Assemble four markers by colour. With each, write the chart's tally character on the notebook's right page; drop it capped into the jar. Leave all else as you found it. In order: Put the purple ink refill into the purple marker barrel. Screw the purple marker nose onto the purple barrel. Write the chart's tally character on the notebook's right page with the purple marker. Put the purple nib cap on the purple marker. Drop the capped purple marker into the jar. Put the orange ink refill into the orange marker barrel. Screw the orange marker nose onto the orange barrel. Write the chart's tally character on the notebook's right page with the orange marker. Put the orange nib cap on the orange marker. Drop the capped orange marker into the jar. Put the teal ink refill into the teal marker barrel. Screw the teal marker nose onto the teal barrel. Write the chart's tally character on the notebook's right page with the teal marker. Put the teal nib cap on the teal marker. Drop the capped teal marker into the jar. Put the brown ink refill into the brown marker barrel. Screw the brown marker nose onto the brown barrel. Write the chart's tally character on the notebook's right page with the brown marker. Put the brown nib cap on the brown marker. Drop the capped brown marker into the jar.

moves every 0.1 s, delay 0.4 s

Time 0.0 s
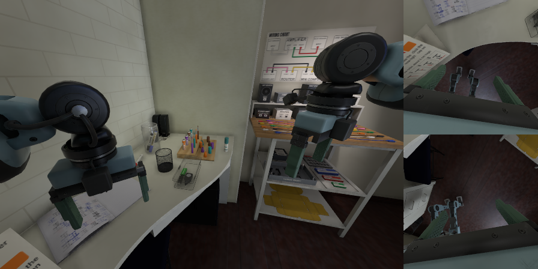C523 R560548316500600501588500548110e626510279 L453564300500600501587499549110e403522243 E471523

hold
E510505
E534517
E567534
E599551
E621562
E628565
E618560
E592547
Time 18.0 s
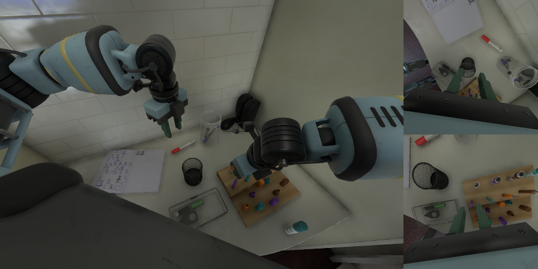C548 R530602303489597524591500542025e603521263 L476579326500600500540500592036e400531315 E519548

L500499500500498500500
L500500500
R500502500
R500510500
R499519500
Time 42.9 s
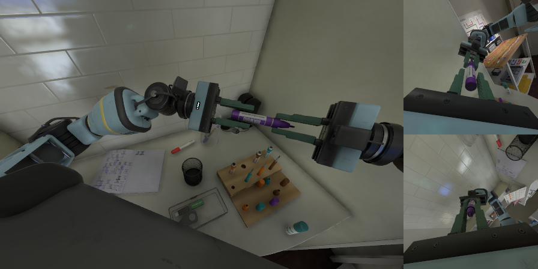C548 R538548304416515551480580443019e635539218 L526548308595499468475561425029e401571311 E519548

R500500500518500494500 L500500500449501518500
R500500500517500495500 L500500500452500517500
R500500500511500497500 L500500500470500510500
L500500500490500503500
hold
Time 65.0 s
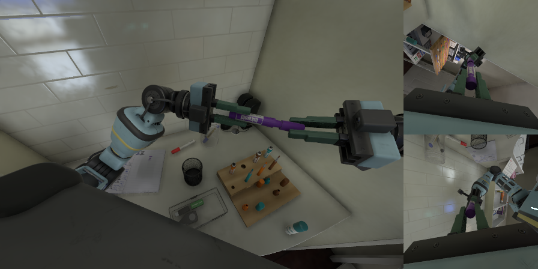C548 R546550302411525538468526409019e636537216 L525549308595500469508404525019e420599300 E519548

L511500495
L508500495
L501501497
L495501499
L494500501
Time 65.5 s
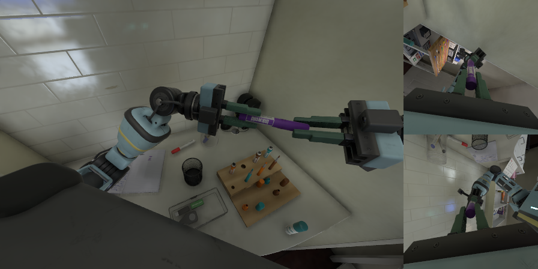C548 R548549301411525539467526409019e636537214 L530549307595500470508404525019e424599301 E519548

L495500501
L497500501
hold
hold
hold
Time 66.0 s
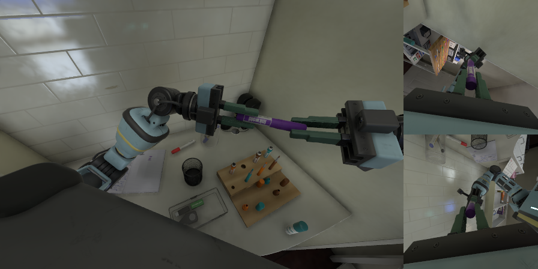C548 R546549302411525538468526409019e636537215 L528549307595500469508404525019e423599300 E519548

hold
R501500499500500500510
hold
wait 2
R505500499 L495500502
R514500495500499499500e502498489 L486501506501500501500
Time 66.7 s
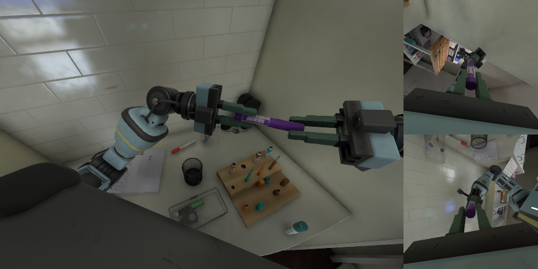C548 R546550302411524538468526409029e636537215 L528549307595500469508404525019e422599300 E519548

R519503494502497497495 L483503513502500505500
R516508496505494494500 L487507520504500511500
R510513500506491492500 L492509525506500515500
R505515502507489490500 L495510527507499517500
R502515503508489489500 L496510527508499518500
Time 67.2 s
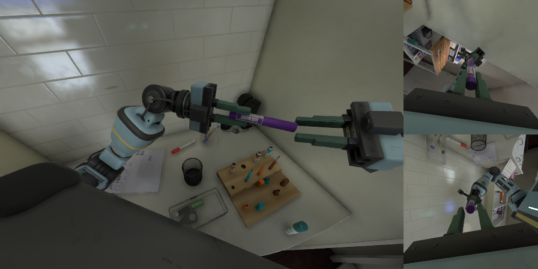C548 R551550300411526537470527409025e637537212 L523550310595503469511404524019e418598301 E519548

R500515503509489489500 L496510526508499518500
R500516504509488488500 L496510526508499518500
R500517504508488488500 L495510527508498518500
R501516504508488489500 L495510527507498518500
R501516504509488489500e495496516 L495510527507499518500
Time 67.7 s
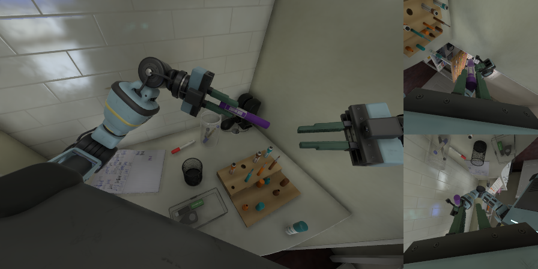C548 R554557300411537525492542410024e636538216 L520554323590533472537408513019e417586309 E519548

R501516504509488488500e494495517 L495509526508499518500
R501516504509488488500e494494515 L494508526508499518500
R501515505509489488500e494494514 L494507527508499518500
R501517505508489488500 L494509527507499518500
R501517505508488489500 L494509527507499518500
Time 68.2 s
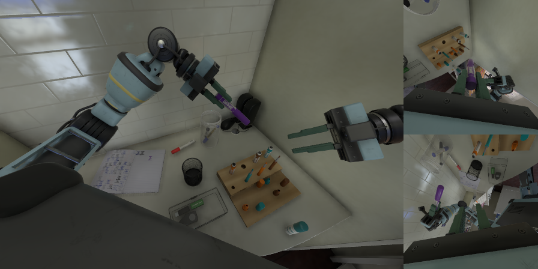C548 R554565302416553513522555419024e633536225 L517559337574564480566425503019e420570317 E519548

R502515505509488489500 L493506528508499518500
R502516505509488488500 L493507527508499518500
R502516505509488488500 L493507527508499517500
R501515505508489489500 L494507527508499517500
R502516505508489488500 L494507527508499518500
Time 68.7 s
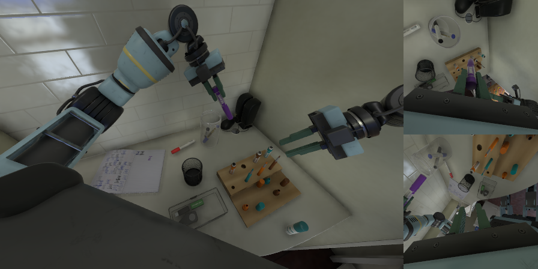C548 R555575305429570505554558439024e629534235 L513564354545589493589455495019e431553323 E519548

R502516506509488488500 L494505525507499516500
R502515506509488489500 L495504520506499513500
R502515506509488489500e493495510 L497503512504500508500
R502515506509488488500e493492509 L499501505502500503500
R502515506509488488500
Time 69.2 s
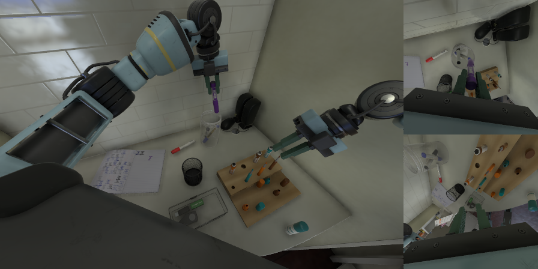C548 R556583308444583503575552460024e626533240 L510567367516598506598484492019e441544323 E519548

R502515506508489488500
R502515507509489488500
R502514507509488489500
R503515506508488489500
R503515506509488489500
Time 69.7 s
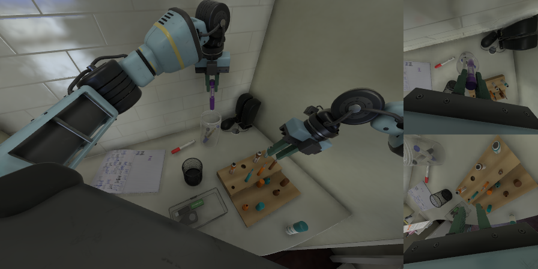C548 R557592312463592507592538487024e623531246 L509569372507599510600494492019e447540323 E519548

R502514505509488488500
R502514504509489488500
R502513503508490490500
R501510501506492492500
R501506500503495495500
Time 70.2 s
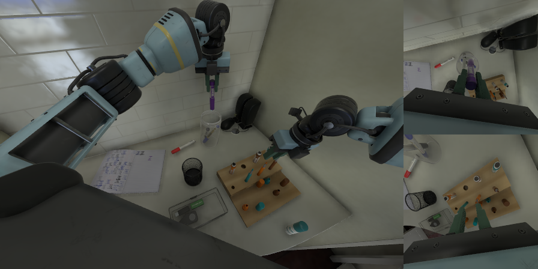C548 R558601315483597517598514516024e619531251 L509569372507599510600494492019e447540323 E519548

R501502501501498498500
hold
hold
hold
hold
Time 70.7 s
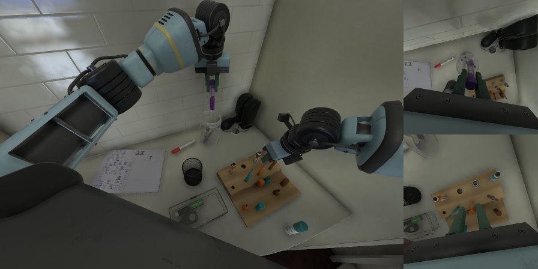C548 R559605316493597525596500529024e617531252 L509569372507599510600494492019e447540323 E519548

R500512499e499504502 L500506497498500502500
R500524499e498509504 L500512495496500504500
R501526499e499512503 L501515496497500503500e503501500
R501521500501500501500e500511502 L501516499e498500501
R500513500 L500526501e495510501
R500505500 L501538502
R500501500 L501543503
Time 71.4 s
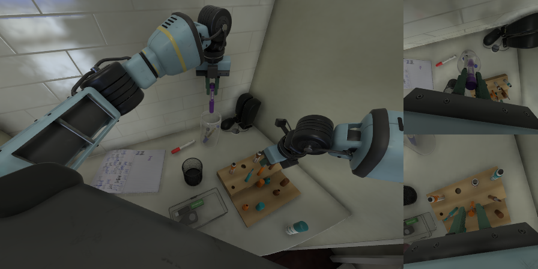C548 R559611316493597524596500529024e617533253 L509572370503600507600497492019e448541322 E519548

L501541503
L501529502
L501515500
L501505500
hold
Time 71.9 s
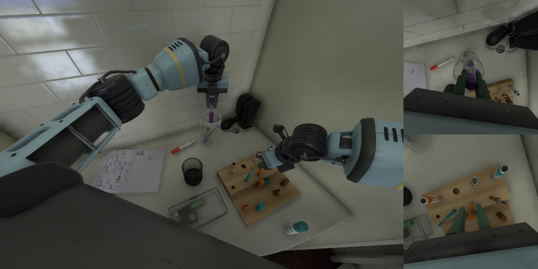C548 R559616316492596525596500529024e617536254 L509590371503600506600498493019e447547322 E519548

hold
R500500500500500500475 L500500500500500500513
hold
hold
hold
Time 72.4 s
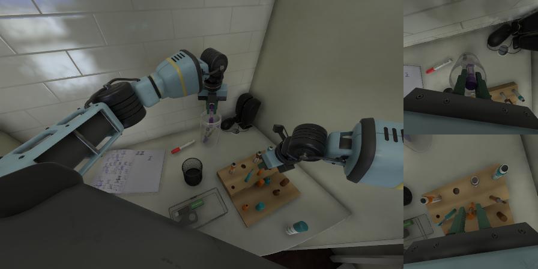C548 R559616316492596525596500529024e617536254 L510596372503600507600498493019e447551322 E519548

R500498500 L500498500499500500500
R500488500 L499490499498500501500
R500476500 L499481499497500502500
R498463501 L500477499496500502500
R493457501500499500500 L499478497496499502504
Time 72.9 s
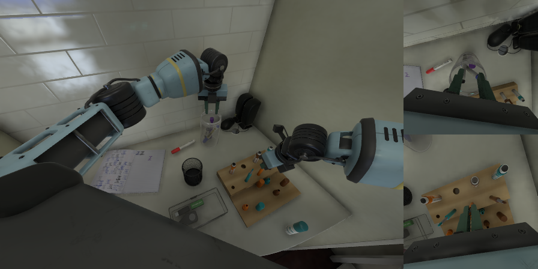C548 R559616316492596525596500529004e617536254 L510596372503600507600498493032e447551322 E519548

R478462502500497500500 L493485490497492501500
R463473503499495500500e479482518 L486493482499485500500
R454481505499494499500 L478496473500482500500e459503504
R452484506500493500500 L473494465500481500500e451494503
R458491504500494500500 L470493460500481500500e449489500
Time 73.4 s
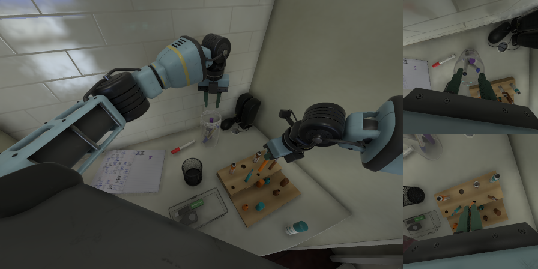C548 R554598316491596526595501531004e615527253 L508586369500600500600500498036e449545322 E519548

R468495502501495500500 L470493458499482500500e453488497
R482500502 L470493457499481500500e456492494
R494504501500499501500 L469494457499481501500
R499504500 L469492458499481500500
L471493459499481500500
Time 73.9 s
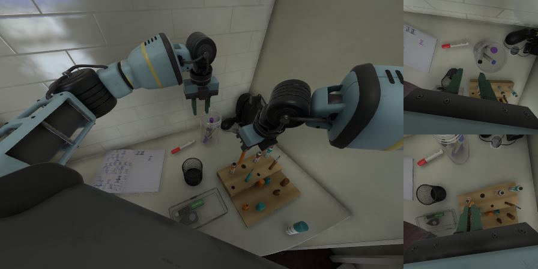C548 R534591319490597524591500540004e603522263 L496583353500600501596500528036e429544323 E519548

L475494466499481500500
L482496475499482500500
R501500500 L490498486499488500500
hold
hold
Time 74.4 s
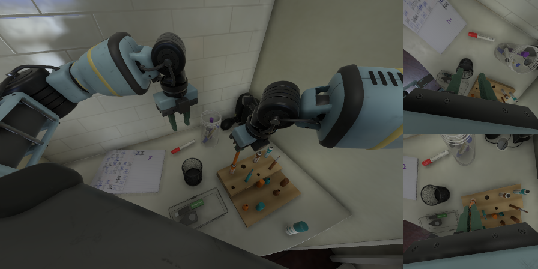C548 R530592319488596524591501542004e600523266 L480579330500600501580500560036e407542319 E519548

hold
hold
hold
R501501500
R501502500
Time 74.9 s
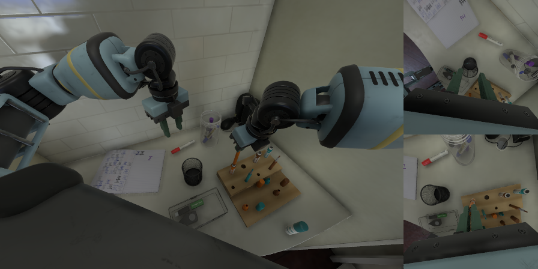C548 R530592319488596524591501542004e600523265 L476578325500600500571500571036e402542316 E519548

R501503500
R500504500
R500504500
R500504500
R500503500
R500502500
hold
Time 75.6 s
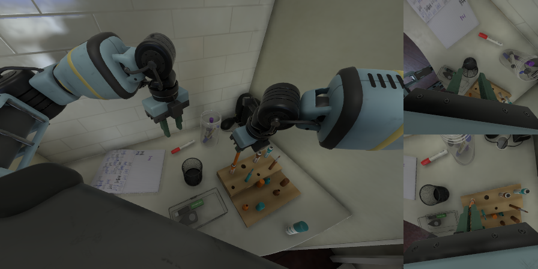C548 R531593319488596524591501542004e601523266 L476578325500600500571500571036e402542317 E519548

hold
R500512500
R500525500
R500535500
R500537500
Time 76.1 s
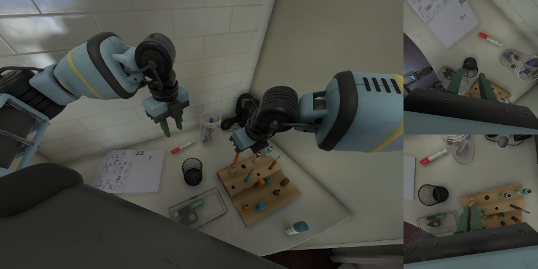C548 R531594319488596524591501542004e601524266 L476578325500600500571500571036e402542317 E519548

R500533499e496515505
R500523500
R500513500
R500506500500500500521
R500501500
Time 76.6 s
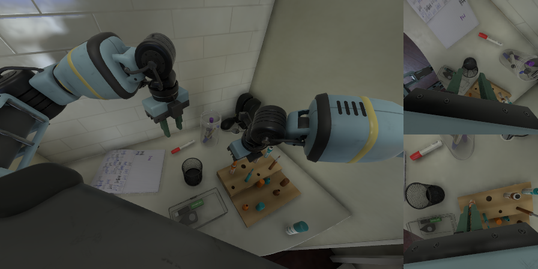C548 R531608319488597523591501542004e600532268 L476578325500600500571500571036e402542317 E519548

hold
hold
R500498500 L500500500500496500500
R500488500 L500500500500477501500
R501478498500500500505 L500500500500457501500
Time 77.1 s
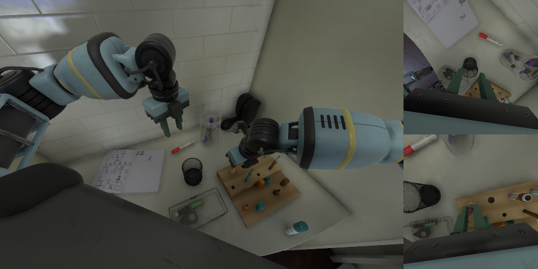C548 R531615319489596524591501542025e599535269 L476578325500600500571500571036e402542317 E519548

R503481488 L500500500501448500500e498495499
R506491475 L500500500501446500500
R510507463 L500499499500446500500
R512520456 L501500500500446500500
R512526453 L501500500500446500500e498495499
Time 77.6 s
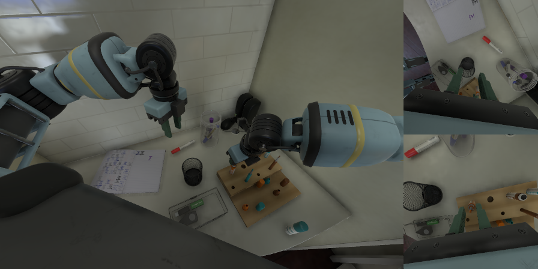C548 R531609318488596524591501542030e601531267 L476578325500600499534501594036e402541316 E519548

R512526453 L500500500500445500500
R510526460 L499500500501445501500
R508525469 L500501500500446501500
R505520483 L500500500500446500500
R501515494e498508502 L500500500500446500500e499495499
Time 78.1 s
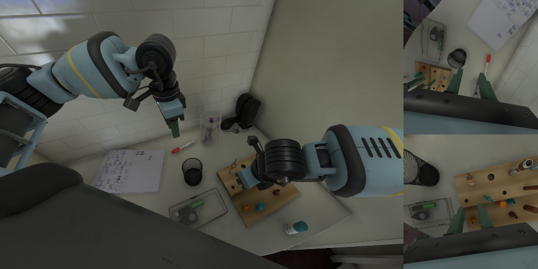C548 R537617296488596524591500542030e611535259 L476579326501600500437501578036e401539316 E519548

R500508499 L499500500500446501500
R500502500500500499500 L500500500500446501500
L500500500501446500500
L500500500501449500500
L500500500500469500500
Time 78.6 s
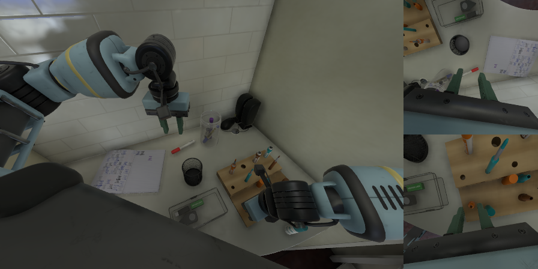C548 R539627285488596524591501542030e614542257 L476579325500600500400500497036e401538316 E519548

L500500500500489500500
hold
hold
R500512501
R499524501
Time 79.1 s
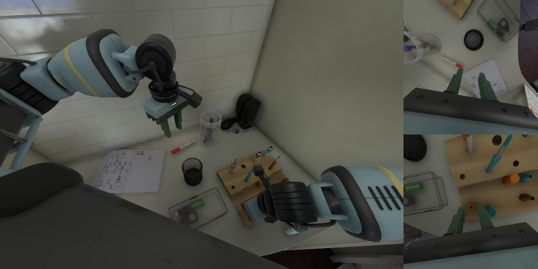C548 R539627285489597524591500542030e613541258 L476579326500600500439500421036e401537316 E519548

R499527501
R500521501
R500513500
R500505500
hold
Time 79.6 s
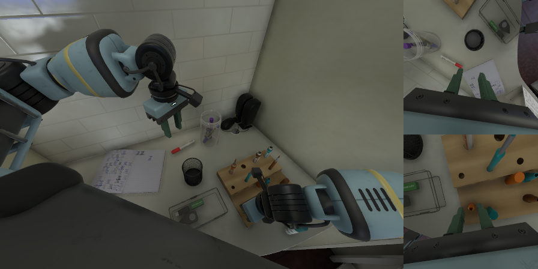C548 R539633285489597524591500542030e613545259 L476579326500600501440500420036e401537316 E519548

hold
R500500500500500500470
hold
hold
hold
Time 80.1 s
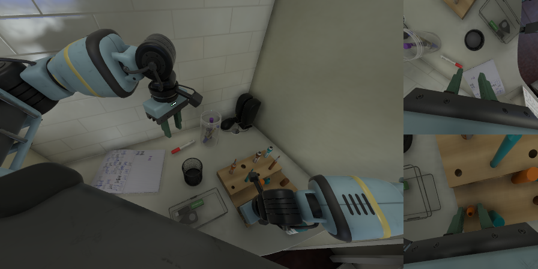C548 R539639285489597524591500542030e612550259 L476579326500600501440500420036e401537316 E519548

R500498500 L500500500500496500500
R500487500 L500500500500478500500e501496500
R499474503 L500500500500462500500
R497466514500498500500 L500499500500471500500
R494463526500497500500e493466506
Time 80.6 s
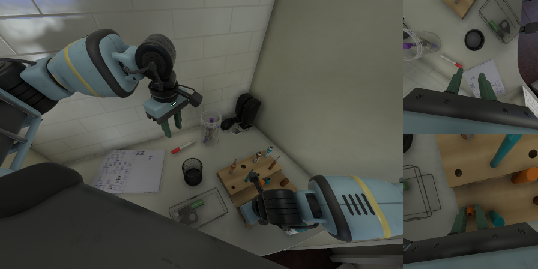C548 R539639285489597524591500542019e612550259 L476579326500600501440500420036e401537316 E519548

R491464536499496500500e486468510
R488465541499495500500 L500501501500500500500
R489466543500495500500 L500501500
R490467542501495500500
R490471539500495500500
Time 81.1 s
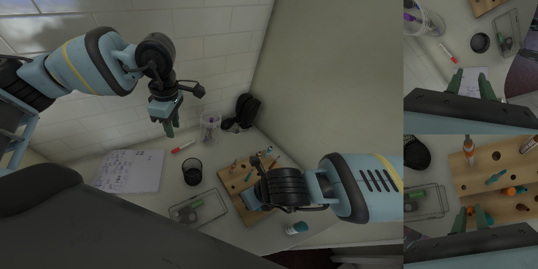C548 R537623293488596524589500545019e611539260 L476578325500600500476500403036e401536316 E519548

R491477533500496500500
R495489520
R498500507
R500504501
hold
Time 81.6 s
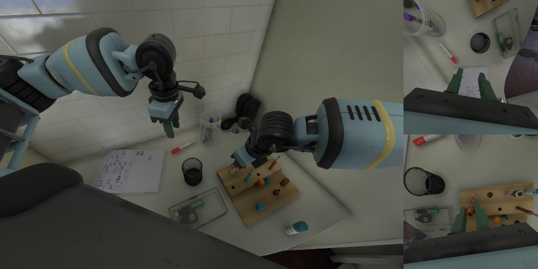C548 R532605315486597522585500553019e603529266 L476578325500600500476500403036e401536316 E519548

hold
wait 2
R500510500
R499520500
R499523499
R500519500e497507503
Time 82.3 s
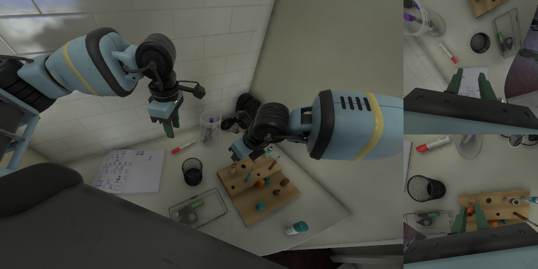C548 R531604319486597522584500554019e600529267 L476578325500600500476500403036e401536316 E519548

R500513500
R500508500
R500505500
R500504500
R500503500
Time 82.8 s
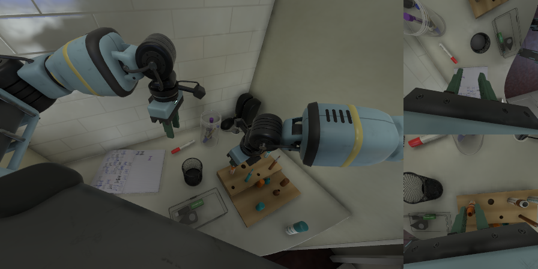C548 R531613319486597522584500554019e599533269 L476578325500600500476500403036e401536316 E519548

R500504500
R500502500
hold
hold
R501502500500508500500
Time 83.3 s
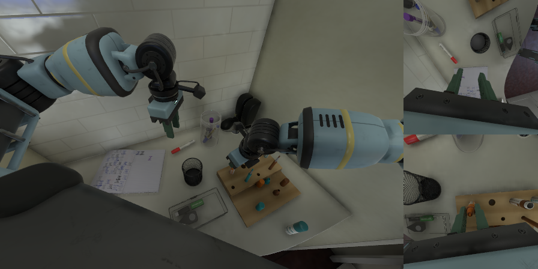C548 R531616319486597522584500554019e599535269 L476578325500600500476500403036e401536316 E519548

R501502500500515500500
R500502500500518500500
R500500500500517500500
R501489500500511500500
R501474500
R500461500500502501500 L503497499498499497500
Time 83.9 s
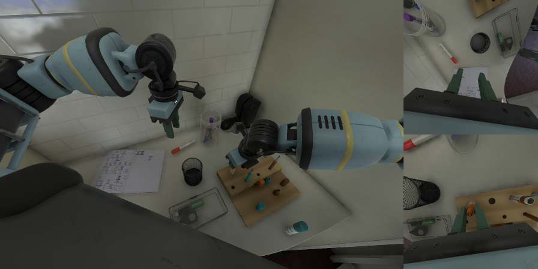C548 R531616319488597523590500544019e598534269 L476578325500600500476500403036e401536316 E519548

R500457499500502504500 L506495497495497494500
R500463497499503509500e514485487 L510493495491495491500
R501472495499504513500 L513491494489494488500
R501478494499505516500 L515490494488493487500
R501481494499506518500 L514489494488493487500
